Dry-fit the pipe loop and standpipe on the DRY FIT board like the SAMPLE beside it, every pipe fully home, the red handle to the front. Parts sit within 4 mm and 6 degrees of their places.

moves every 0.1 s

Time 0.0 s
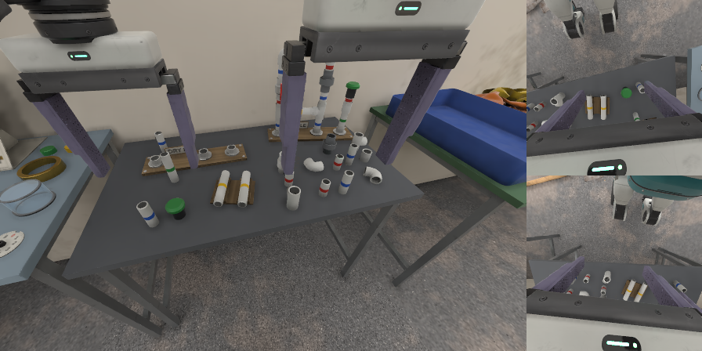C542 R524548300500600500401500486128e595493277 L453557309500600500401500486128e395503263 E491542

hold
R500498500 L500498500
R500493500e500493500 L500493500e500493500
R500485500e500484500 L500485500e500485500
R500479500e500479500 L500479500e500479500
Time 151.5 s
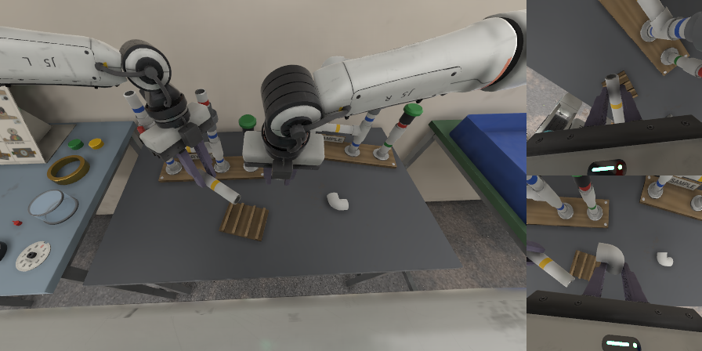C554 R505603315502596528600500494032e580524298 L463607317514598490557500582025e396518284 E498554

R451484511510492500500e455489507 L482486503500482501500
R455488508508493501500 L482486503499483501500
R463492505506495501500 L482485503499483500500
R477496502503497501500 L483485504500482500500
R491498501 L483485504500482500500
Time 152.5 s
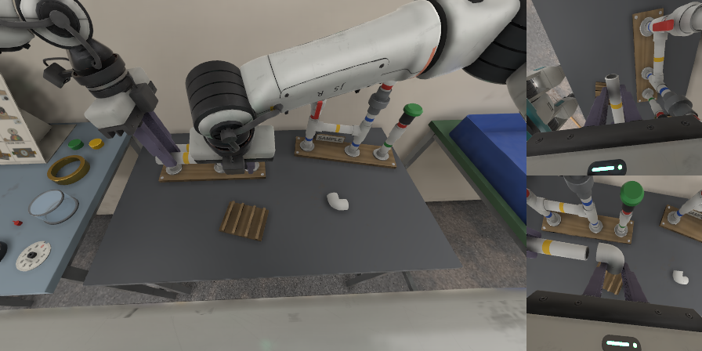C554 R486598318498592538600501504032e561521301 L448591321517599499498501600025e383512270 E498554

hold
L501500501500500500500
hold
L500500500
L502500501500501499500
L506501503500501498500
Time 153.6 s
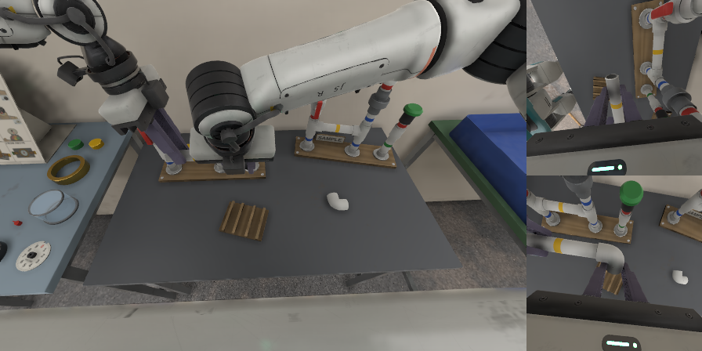C554 R487598318499592538600500503032e561521301 L453591323519598499498501600025e386512273 E498554

L511500500e507494504
R495499500501498501500 L514500500500501498500e507496505
R490498500501496501500 L516500500500501497500
R485498499 L518501499498501495500
R481497499501494503500 L519501498494501493500
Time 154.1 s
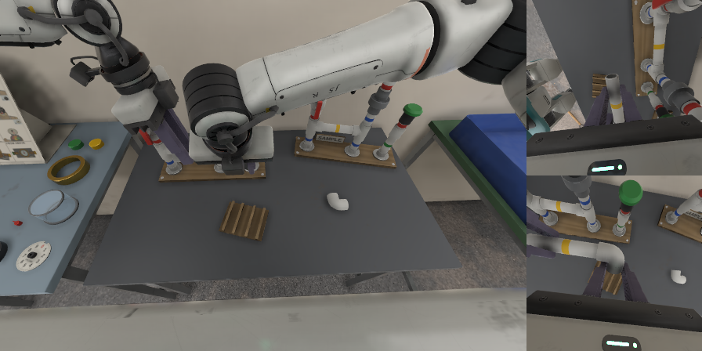C554 R486599318500592538600498503032e560521301 L457592323519598496498504600025e389510275 E498554

L514500499498501496500
L511500499507500497500
R492497498500497503500 L508498498507501497500
R496496498500499503500 L502497498501501498500
R498498500 L501498500498501499500
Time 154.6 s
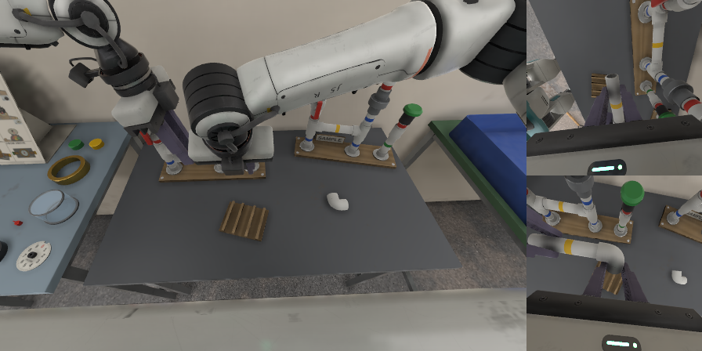C554 R486598318499592538600500504032e560521301 L457591323519598500499500600025e389510275 E498554

L501499500
hold
hold
L501500499500500499525
hold
R499499500
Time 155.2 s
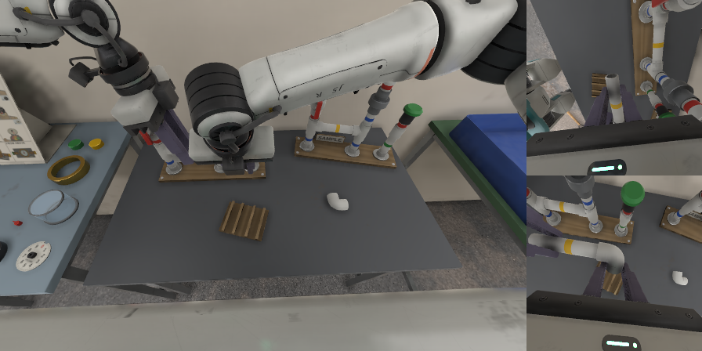C554 R486598318498592538600500505032e560521301 L457591323519598499498501600025e389510275 E498554

hold
hold
L500500500
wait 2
L499500500
L499501501
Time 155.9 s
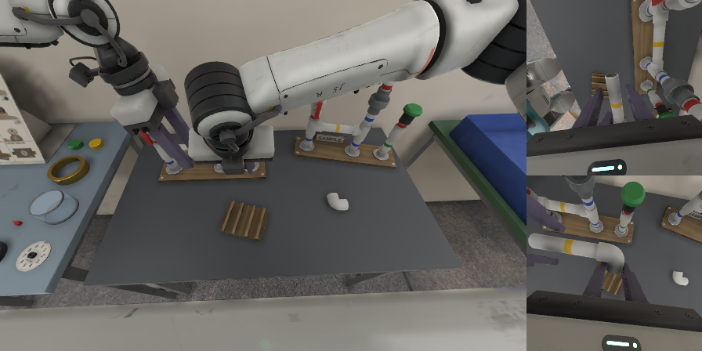C554 R486598318498592538600500505032e560521301 L457591323520598499499501600050e388510275 E498554

hold
R508497501 L500500500
R519493503
R530489504
R538486505 L500500500
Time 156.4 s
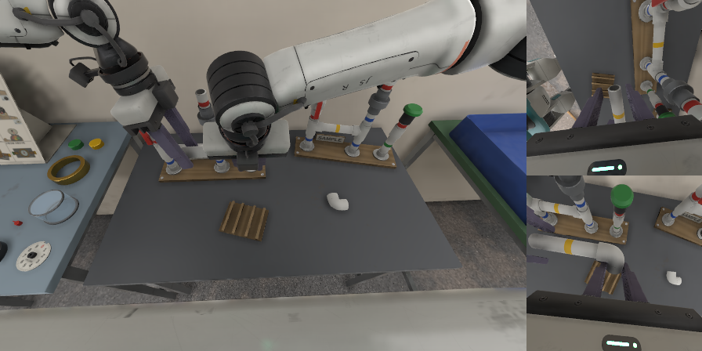C554 R494595319497592539600501505032e569519300 L457591323520598499499501600050e389510275 E498554

R543484506500501500500
R546483507e547491484
R547482507 L499491500
R547482507 L498479500
R547483506 L513483499500500498500
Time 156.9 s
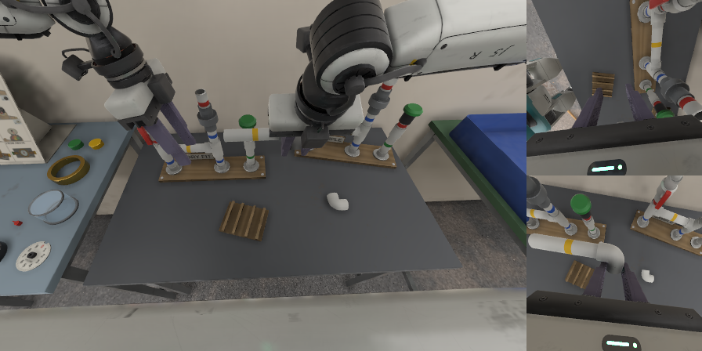C554 R519586322497592539600501504032e595516290 L457587323520598499499501600050e388509274 E498554

R547483507 L535498498500500496500
R548483508 L549511498500500495500
R548483507e536503468 L552518498500499494500
R546482506e532502467 L552521498501499493500
R546482507 L551522498501500493500
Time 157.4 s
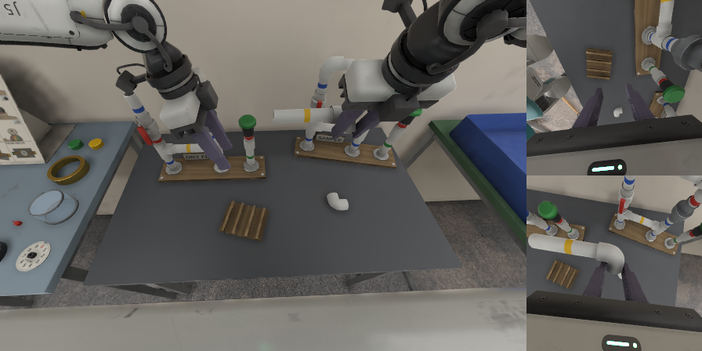C554 R545576326497592539600501504032e617518272 L481592321529596500498501600050e399510283 E498554

R547483507 L551522498500500493500e529508520
R547483507 L551522498501499493500e531509519
R546482507 L551523497501499494500
R545483507 L551522498501499493500
R540486506 L551522499501499493500
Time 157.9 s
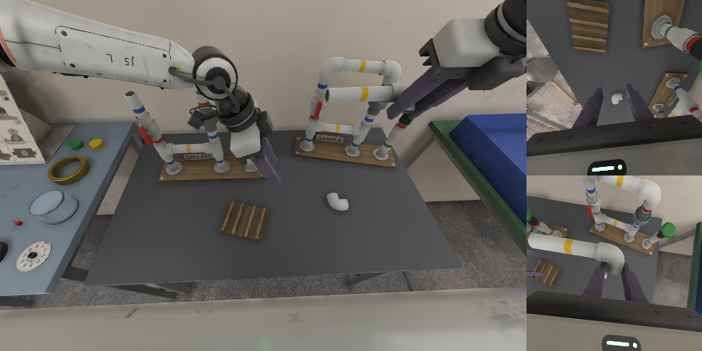C554 R571567329497592538600501504032e628524256 L510605320540592500497501600050e417517293 E498554

R533488505 L550522499501500493500
R521492503 L550522498501500493500
L551522498501499493500
L550523499501499494500
L550523499501499494500
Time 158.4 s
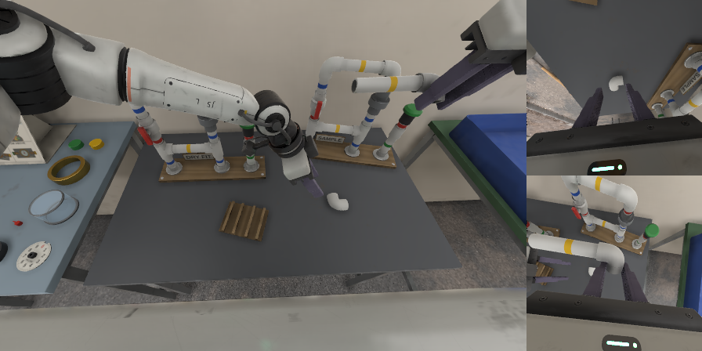C554 R581563330498592539600501504032e630525252 L538618318551586501497501600050e438529299 E498554

L549524499501499493500
R500499500 L547526499501499493500
L538526500501500495500
L528526501502500496500
L516518501
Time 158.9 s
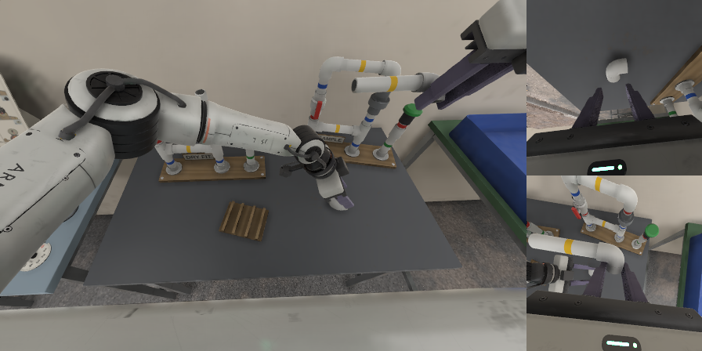C554 R581563330498592539600501504032e630525252 L561632317559580502496501600050e455545297 E498554

L505507501
hold
hold
hold
hold
R500500500 L505509500
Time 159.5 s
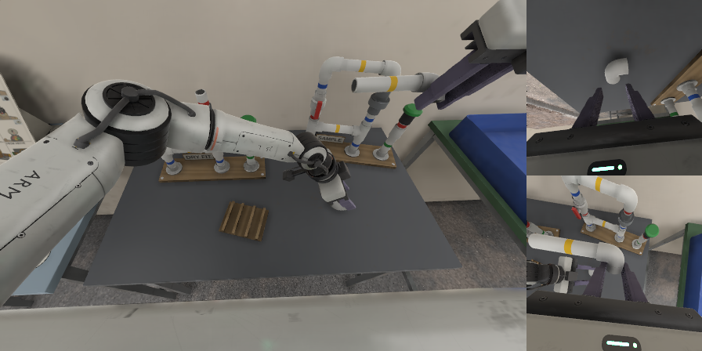C554 R580563330498592539600501504032e630525252 L562633317560580503496500600050e457546297 E498554

L509518500
L510522499
L509521500
L506517500
L504512500
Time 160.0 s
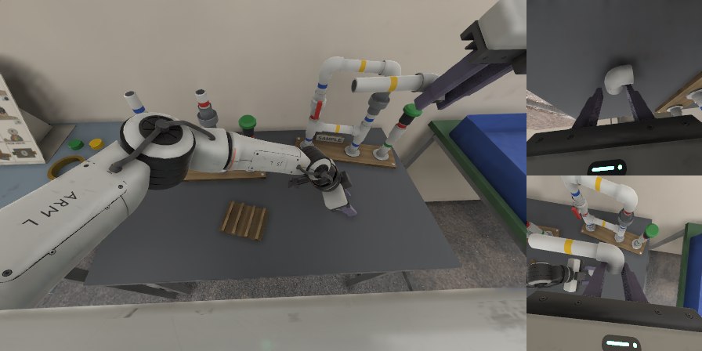C554 R581563330498592539600501504032e630525252 L567643317560580502496500600050e463556293 E498554

L502507501e501510497
hold
hold
hold
L500500500500500500460
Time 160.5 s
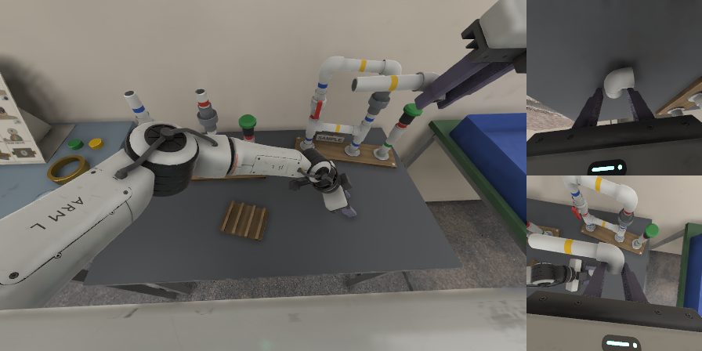C554 R581563331498592539600501504032e630525252 L567645317560580503496500600050e463558292 E498554

L500500500500500500460
L500500500499500500460
L500500500500500500460
L500500500
hold
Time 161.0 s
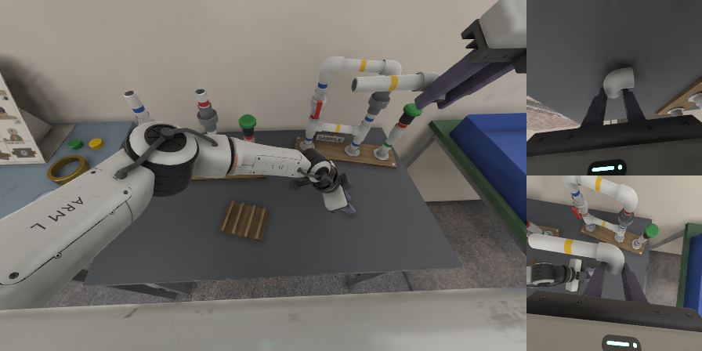C554 R581563330498592539600501504032e630525252 L567645317560580503496500600032e463558292 E498554

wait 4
L500498500
L498490500
L493481499500502501500
L479477498500508504500
L466477497499513506500
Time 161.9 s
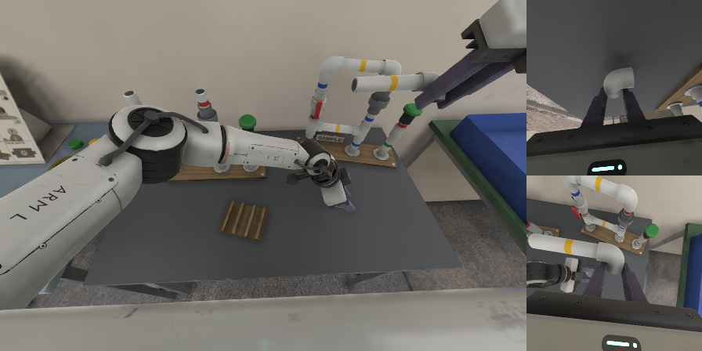C554 R580563331498592539600501504032e630525252 L563638317558582500501499600032e459552295 E498554

L456480497500515507500
L451483496501517508500
L448485495501517508500
L447486496501517508500
L448486496502517508500
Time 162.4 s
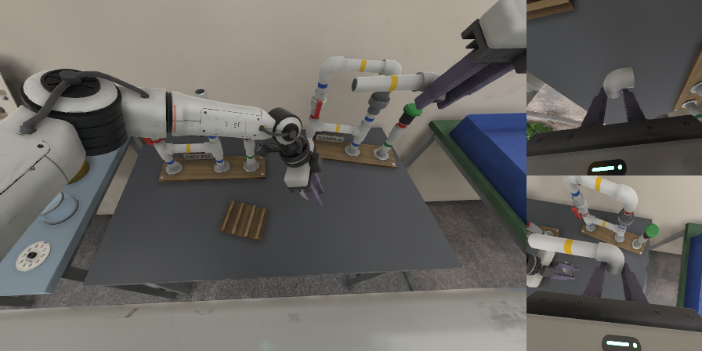C554 R581563330498592539600501504032e630525252 L536629315544589487531499595032e441543299 E498554

R498500500 L448487497502517508500
R491503498 L447488497503517508500
R481508497 L447487497503517508500
R470512496e494494512 L447487498504517508500
R462515494e490490517 L447487499504517507500
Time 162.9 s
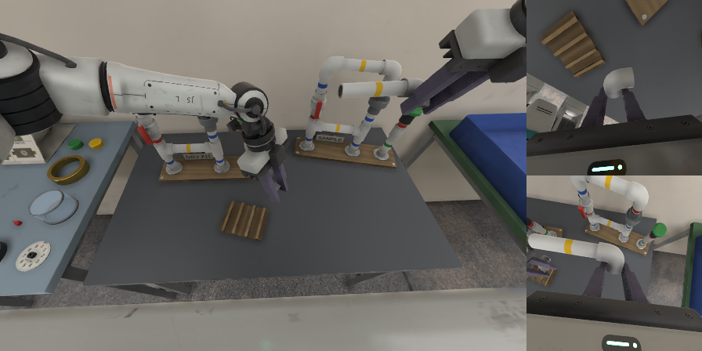C554 R573566329498592539600501504032e628524256 L508621314526595482559499581032e425534298 E498554

R456516493 L447487499505517506500
R453518493500499501500 L448487499505517506500
R453519493 L448486499505516506500
R453519492 L448486499506516506500
R452518492 L449486499507517505500
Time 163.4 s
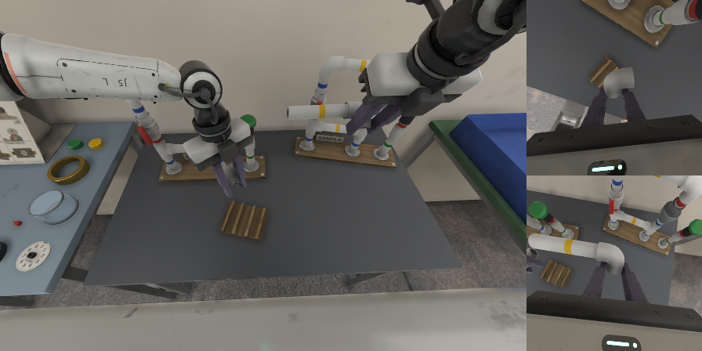C554 R547577326498592539600501504032e618519271 L479614314510599488582499558032e406525291 E498554

R453518492e467491532 L449487500507517505500
R453518493e464492531 L450487500506516504500
R453518493e461496530 L450486500506516504500
R453518492 L450486501507516504500
R453518492501499501500 L451486501508516503500
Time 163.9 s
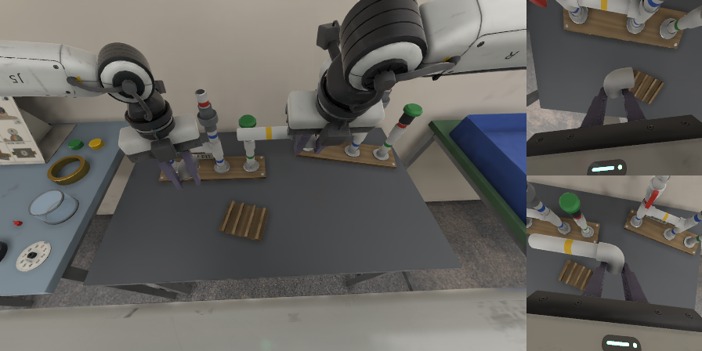C554 R521587322498592539600501504032e597517289 L451606314501600500596499529032e387520277 E498554

R453518493 L451486500508516502500
R453517493 L456488500507516501500e470501461
R453516493 L478493501505513501500e485500478
R455515494 L502496501504509501500
R461511496 L508498501
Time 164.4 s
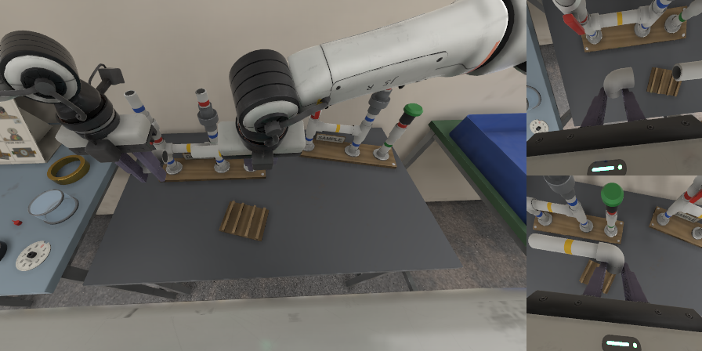C554 R495596318498592539600501505032e570520300 L435601315501599512600499503032e375520263 E498554

R469506497e468501503
R482502498
hold
hold
hold
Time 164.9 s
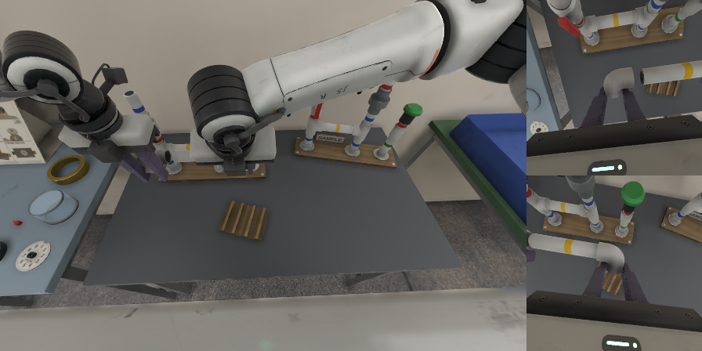C554 R486598318497592539600501505032e561521301 L436601315501599512600499503032e375520263 E498554

hold
L503500499500501501500
L506499499500501502500
L507499499
L506499500
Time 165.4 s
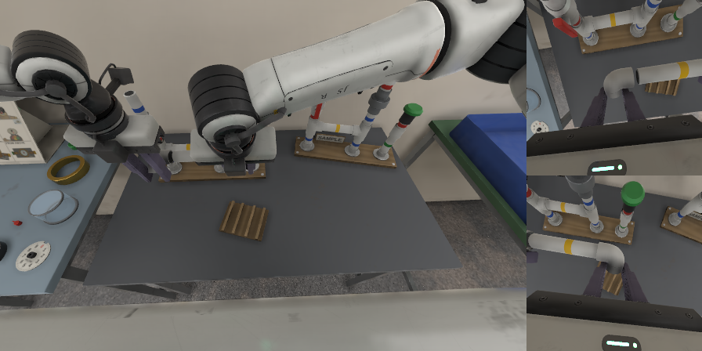C554 R486598318497592539600501505032e561521301 L438600314499599512600501502032e376519265 E498554

R499499500 L507500500
L508500500
L506499500
L503497500
R500500500 L505497501
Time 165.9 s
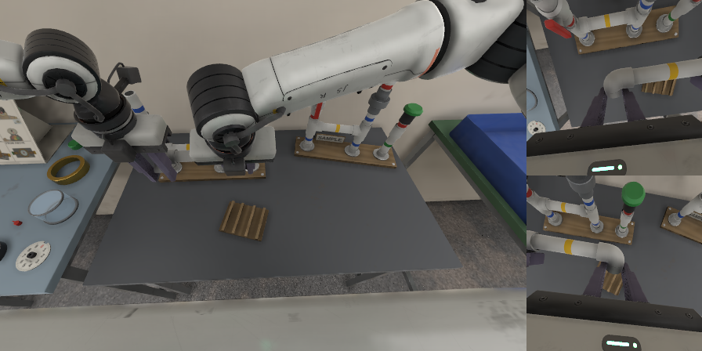C554 R486598318497592539600501505032e561520301 L441600314499599512600500502032e378519267 E498554

L509497501
R498501501500499500500 L510498501501501500500
R495500502500498499500 L510499501500502500500
R492499502500498499500 L510498499496502500500
R489499502500497501500 L511497498494504499500
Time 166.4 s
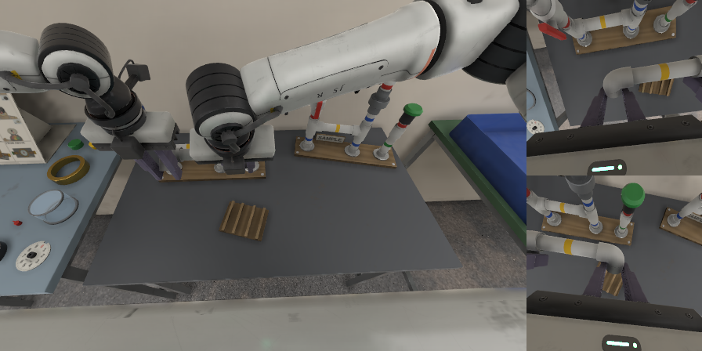C554 R486598319498592539600500505032e560521301 L444599315498600510600502502032e382517271 E498554

R488499500 L511499501501504499500
R489498498 L510500503509503499500
R492498495500498502500 L506499501507501498500
R497498494500499502500 L502498499500500497500
R498499495500499502500 L502498500
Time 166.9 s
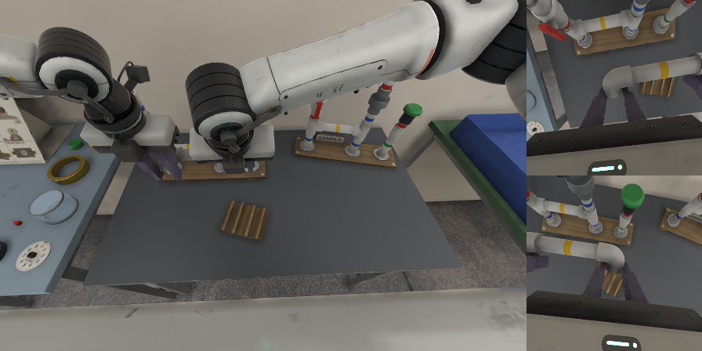C554 R486598319498592540600500505032e561521301 L444599314498599513600501501032e381518270 E498554

hold
R498500498 L501499501
hold
R497499500 L500498502501499499500
R493494504504499500500 L495493507504499500500
R489487509508500501500 L490487513509500500500
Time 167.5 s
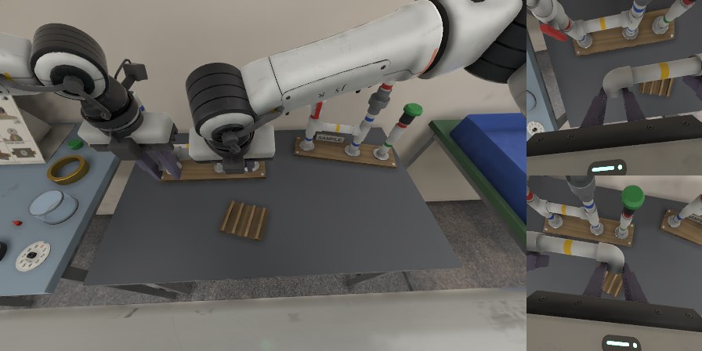C554 R485597319497591542600501505032e560520300 L443598315499599514600501501032e380518269 E498554

R484481515511499501500 L485481518512500500500e488495482
R481477520514499501500 L482477522515500500500
R479474523516500501500 L480474525517500500500
R478473524517500501500 L479473527517500500500
R478472526518500501500 L479472528518500500500
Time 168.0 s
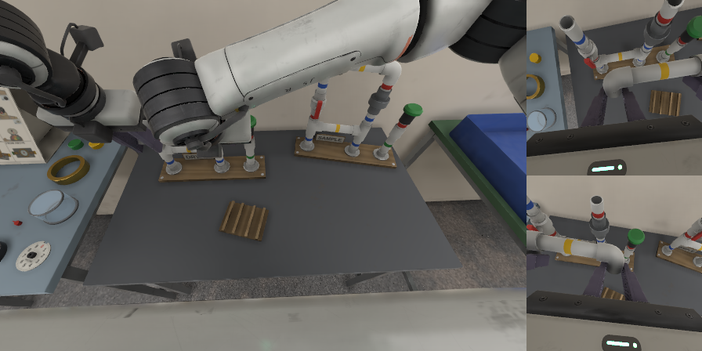C554 R475584331496576564600501505032e550514298 L433586328498591541600502501032e373518258 E498554

R479473527518500501500 L480473530518500500500
R479474529517500501500 L481473531518500500500
R480474531517500500500 L481474533518500500500
R482477534517500500500 L483477536517500500500e495505491
R485481535517500501500 L486480537517500501500e498501496
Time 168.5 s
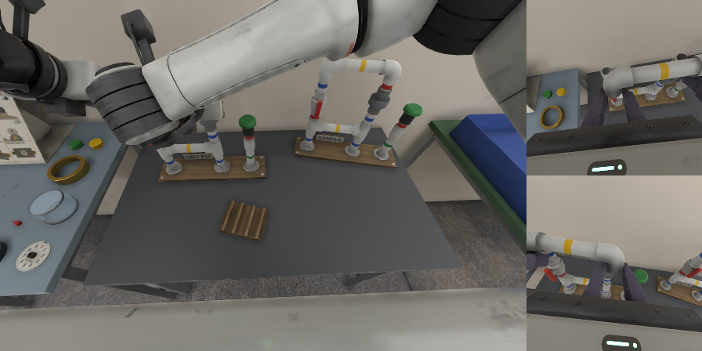C554 R465570348496551586600500504032e538511295 L422572346498573568600502501032e368522250 E498554

R490487533514500501500 L491487534515500501500e500503502
R494494527511499500500 L496494529511500500500
R498498516507500500500 L499498517506501500500
R499500504
hold
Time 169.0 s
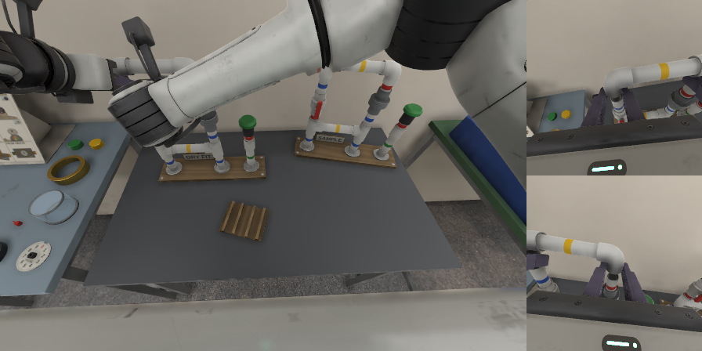C554 R462567359496536593600500504032e534514294 L420569358497561579600503501032e368523251 E498554

hold
hold
R501507499499500498500 L502508500502500499500
R501514498499500497500 L503515499503500498500
R501513499 L502514499502500499500
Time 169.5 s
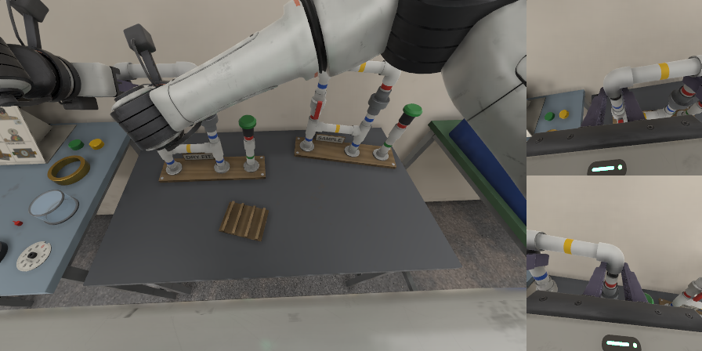C554 R462569359497536593600498504032e533515295 L420572358498559581600501502032e367525251 E498554

R500509499500500499500 L502508500
R500508499 L502507499
R499509499 L501508499
R500510499e497502499 L501510500
R501512499 L502511500
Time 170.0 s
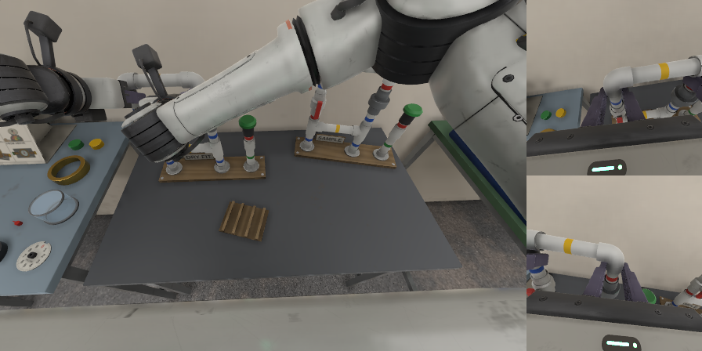C554 R462574359498536593600497504032e532517295 L420577357498558581600501502032e367527252 E498554

R500513499 L501513500
R499516500 L501518499
R499515500 L501518500
R499516499 L501518499e501500503
R499517500
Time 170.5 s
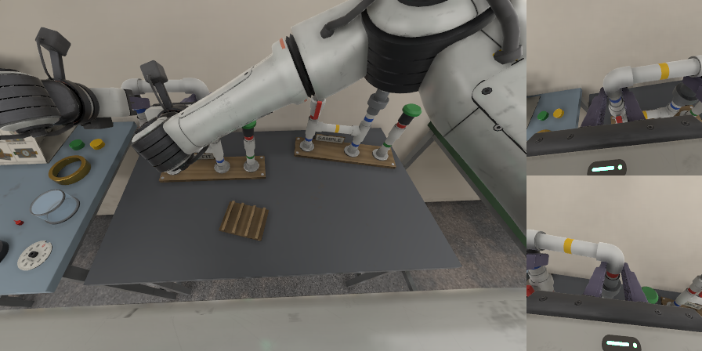C554 R462577360497533594600498504032e530520296 L420579359498556583600501502032e367529253 E498554

R499516500
R499511500 L501510500
R499505500 L501505500
R500504500 L501504500
L501503499
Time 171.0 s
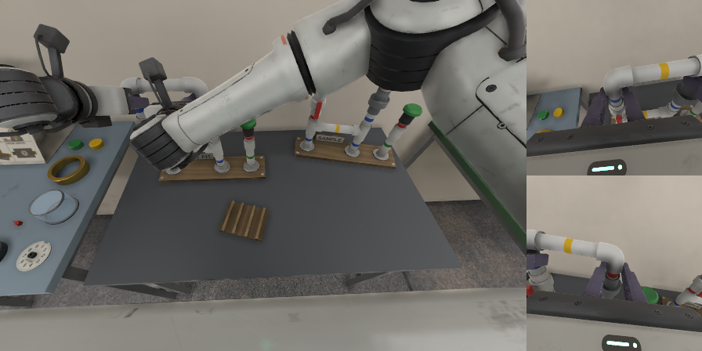C554 R463577359497535594600498504032e531519295 L420579358498557582600501502032e367528252 E498554

hold
hold
R500504500498500499518 L501503500499501500518
hold
hold
hold
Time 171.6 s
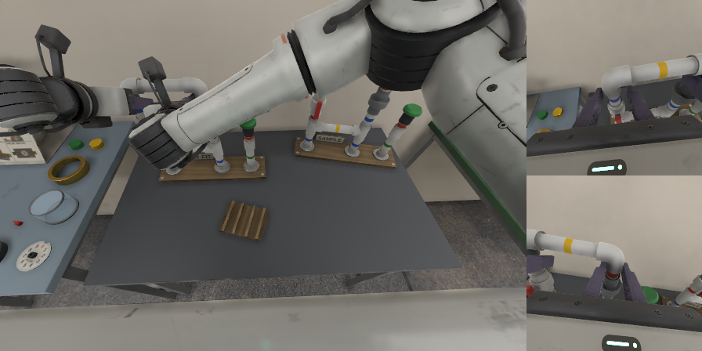C554 R462577359497535593600497504038e531519295 L421580358499558581600501501050e367528252 E498554

L499502500
R500500500
hold
R501498500 L499499500
R501497500 L499498500
